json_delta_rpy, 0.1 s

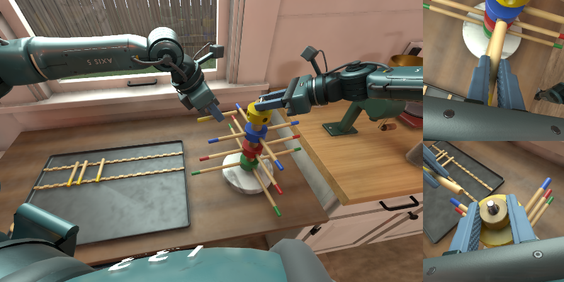R 570 60 319, 10 86 -50, 99 -11 0, 30. L 495 159 305, 34 -39 -85, -76 -65 0, 11. Base. Head 21 45. Camera 105 29 619, 66 25 -71, 36 -93 0

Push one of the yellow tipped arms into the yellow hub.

{"right": {"grip": 0.19}, "left": {"position": {"x": 3.4, "y": -5.4, "z": -4.4}, "grip": 0.00}}
